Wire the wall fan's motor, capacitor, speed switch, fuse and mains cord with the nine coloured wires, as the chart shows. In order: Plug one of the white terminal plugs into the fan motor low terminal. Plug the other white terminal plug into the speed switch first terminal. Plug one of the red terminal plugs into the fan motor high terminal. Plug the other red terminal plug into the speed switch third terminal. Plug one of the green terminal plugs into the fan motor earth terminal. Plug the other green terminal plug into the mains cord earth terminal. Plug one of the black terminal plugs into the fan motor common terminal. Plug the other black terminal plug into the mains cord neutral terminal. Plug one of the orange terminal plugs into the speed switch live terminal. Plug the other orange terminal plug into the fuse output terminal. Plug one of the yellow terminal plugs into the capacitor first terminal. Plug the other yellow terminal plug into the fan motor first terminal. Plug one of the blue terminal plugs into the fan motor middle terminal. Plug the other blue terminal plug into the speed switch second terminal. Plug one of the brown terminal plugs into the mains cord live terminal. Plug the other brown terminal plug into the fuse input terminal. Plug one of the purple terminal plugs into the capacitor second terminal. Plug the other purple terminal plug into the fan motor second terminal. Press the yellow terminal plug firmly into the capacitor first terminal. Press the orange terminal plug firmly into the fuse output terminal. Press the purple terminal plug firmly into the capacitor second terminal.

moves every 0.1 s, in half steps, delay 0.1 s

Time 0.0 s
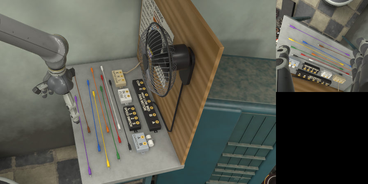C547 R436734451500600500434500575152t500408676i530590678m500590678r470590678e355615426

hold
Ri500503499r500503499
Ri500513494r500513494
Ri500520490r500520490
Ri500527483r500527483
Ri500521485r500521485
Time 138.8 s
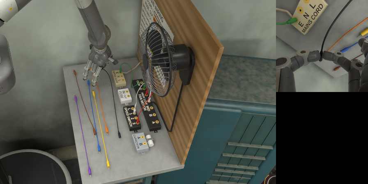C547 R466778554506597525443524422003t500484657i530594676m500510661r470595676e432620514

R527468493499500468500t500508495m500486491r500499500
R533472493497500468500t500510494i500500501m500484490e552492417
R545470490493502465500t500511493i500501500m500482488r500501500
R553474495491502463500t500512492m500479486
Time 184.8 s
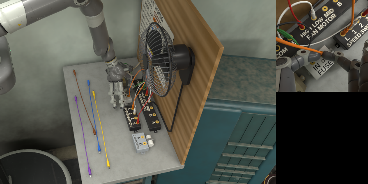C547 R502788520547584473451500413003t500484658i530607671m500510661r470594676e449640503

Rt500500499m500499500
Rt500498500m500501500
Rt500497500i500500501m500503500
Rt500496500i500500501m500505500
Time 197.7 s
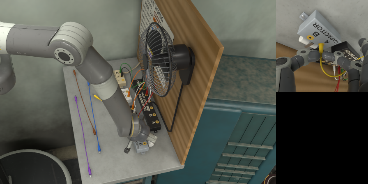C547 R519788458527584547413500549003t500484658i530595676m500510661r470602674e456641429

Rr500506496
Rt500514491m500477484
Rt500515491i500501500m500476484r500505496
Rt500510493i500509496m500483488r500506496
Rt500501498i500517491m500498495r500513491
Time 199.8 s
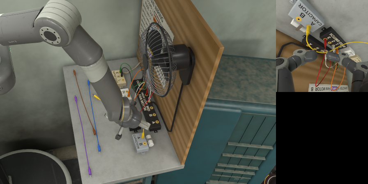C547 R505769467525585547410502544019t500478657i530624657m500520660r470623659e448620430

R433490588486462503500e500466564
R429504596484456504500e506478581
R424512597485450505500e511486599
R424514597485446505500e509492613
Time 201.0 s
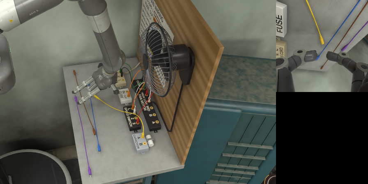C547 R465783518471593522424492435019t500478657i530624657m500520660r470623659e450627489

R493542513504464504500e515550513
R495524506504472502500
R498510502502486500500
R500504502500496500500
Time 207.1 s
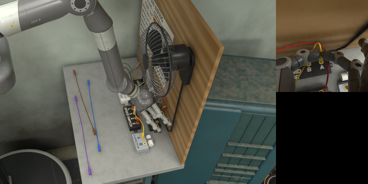C547 R540775481573568505507500400003t500484659i530594676m500510661r470595676e457637479

R502532500500500498500t500515491m500477485
R500516500t500511493i500498501m500482489r500498501
Rt500508496i500497501m500487493r500497501
Ri500499501r500498501
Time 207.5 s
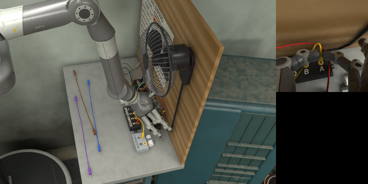C547 R540781481574567505507500400003t500484659i530594676m500510661r470594676e458641479

Rr500501500
Ri500501500m500487492
R502504500
R502512498
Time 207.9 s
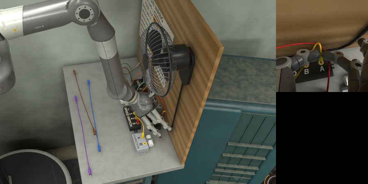C547 R540782481574567505507500400003t500484659i530593677m500509661r470594677e458642479

R500516498
R500514498
R500510500
R500508500
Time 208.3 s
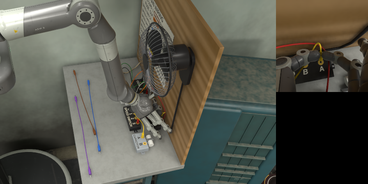C547 R541785481574567505507500400003t500484659i530593677m500509661r470594677e459644478

R496506500500500504500
R492506499499500510500
R486506499498500518500t500510494i500501499m500485491
R482506498498500524500t500512493m500483489
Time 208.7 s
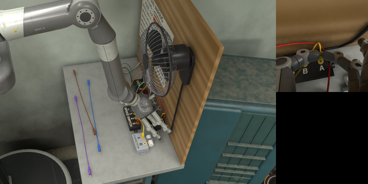C547 R540785481571570505507500400003t500483659i530593677m500509661r470594677e459642478

R482508498498500526500t500513492m500480488
R490512497499500528500t500515491m500478486
R496514498500500522500t500516490m500476484
R500514498t500515491m500477485
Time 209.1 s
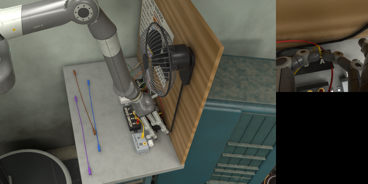C547 R537786481557582504507500400003t500484659i530594676m500509661r470594677e458639476

R498518500500500504500t500516490m500476484
R496522500m500475483
R498524500
R500524500
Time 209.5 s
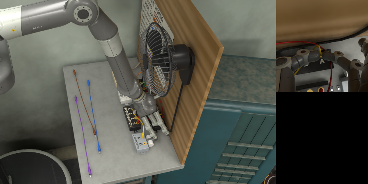C547 R538787481555583504507500400003t500484659i530594676m500510661r470594677e458640476

hold
hold
R496514500
R492506499
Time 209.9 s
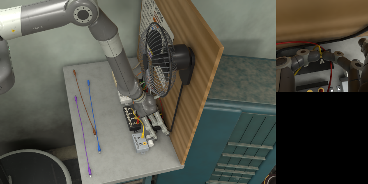C547 R538787481555583504507501400003t500484659i530594676m500510661r470594677e458640476

R492506499
R492510499
R492514499
R492520499
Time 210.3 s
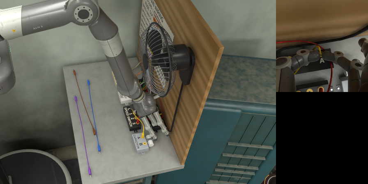C547 R537787480555583504507500400003t500484659i530594676m500510661r470594677e458639475

R494522499
R494524499
R496520500
R498518500
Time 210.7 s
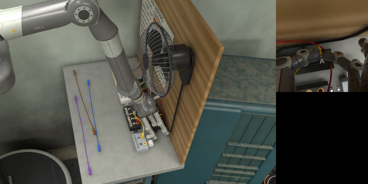C547 R537788481555583504508500400003t500484659i530594676m500510661r470594677e459640476

hold
hold
R498512500
R500504498
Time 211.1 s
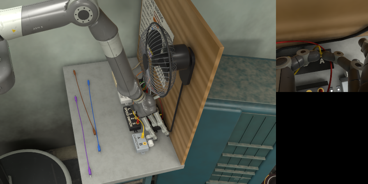C547 R537788481555584504508500400003t500484659i530594676m500510661r470594677e458640476

R500500498
R500498500
R500498500
hold
R500498500500502500500
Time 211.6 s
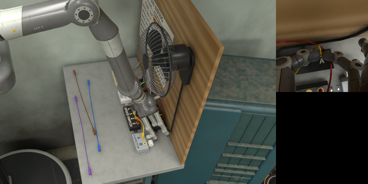C547 R537788480554584504507500400002t500484659i530594676m500509661r470593677e458640476

hold
hold
Rt500516489r500502499
Rt500511492i500508496m500483487r500506497
Rt500501497i500520489m500498495r500520489
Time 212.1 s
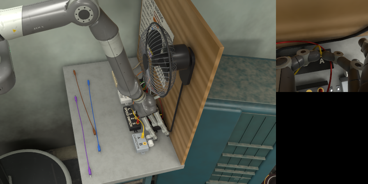C547 R537788480554584504507500400003t500484659i530596675m500510661r470594677e458640476

Rt500494500i500524486m500509498r500522488
Rt500493500i500520486m500511499r500526482
Rt500493500i500513490m500511501r500514489
Rt500497500m500505501r500508493
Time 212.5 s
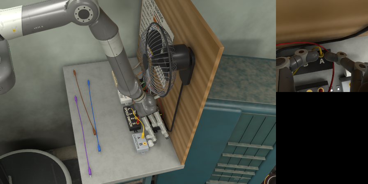C547 R537787480555584503507500400018t500478658i530622660m500519660r470618663e458640476

hold
Rr500505496
R498492500r500504496
R498484500r500502498
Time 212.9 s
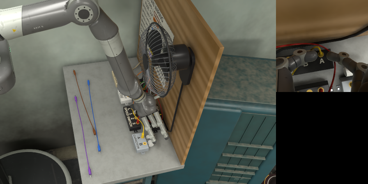C547 R537787480554584503507500400020t500477658i530625657m500521660r470623658e458639476

R498470500
R494456497e486460503
R481448492e482448498
R465448485e479442492
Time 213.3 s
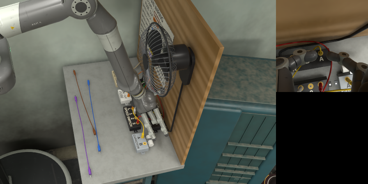C547 R535778480554584503507500400020t500477658i530625657m500521660r470624657e455630476

R446450477500504498500
R428458471501510494500
R417470468501520486500
R407486463502530480500
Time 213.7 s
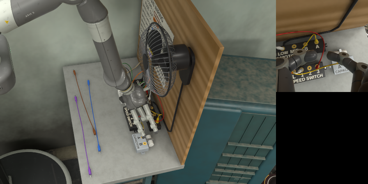C547 R520768473559581499498500400020t500477658i530625657m500521660r470624657e449619477

R400500458504540478500
R394512456508548479500e502524538
R390518453512552483500e507532535
R392520456513554487500e510532521
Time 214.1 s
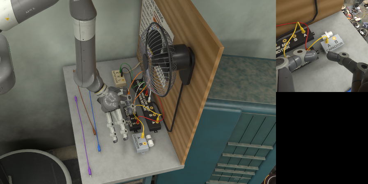C547 R497769464567572483466509406020t500477658i530625657m500521660r470624657e449621484

R398522458515556495500
R405526459518556504500
R423532467517556512500
R442540472516554520500
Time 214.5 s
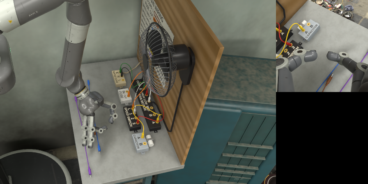C547 R477775454555576466431519431020t500477658i530625657m500521660r470624657e451624483

R463546482514550525500
R477550488511544529500
R486544495509536529500
R492534499507530527500
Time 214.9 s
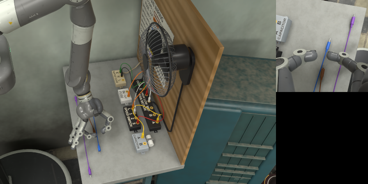C547 R470785451526587459409508459020t500477658i530625657m500521660r470624657e452626483

R498524500506524523500
R502518502504518518500e506512499
R502512500502516516500e516508461
R500510496503514514500
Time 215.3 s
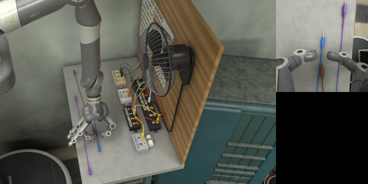C547 R469789451507591459404495474020t500477658i530625657m500521660r470624657e453628483

R500506500503510510500
hold
hold
hold
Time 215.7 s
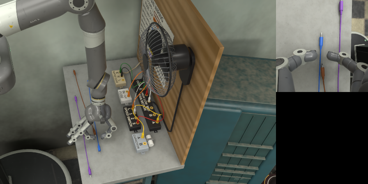C547 R469790451501592460403491478020t500477658i530625657m500521660r470624657e455629476

hold
hold
R498500498
hold
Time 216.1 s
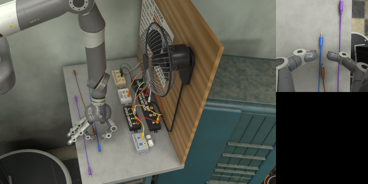C547 R469790451501592460403491478020t500477658i530625657m500521660r470624657e455629476

hold
R503514492
R503528486
R504538482
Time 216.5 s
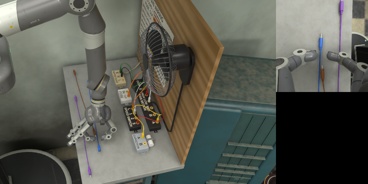C547 R469793449501592460403491478020t500477658i530625657m500521660r470624657e456632476

R504542484
R503532492
R502520498
hold
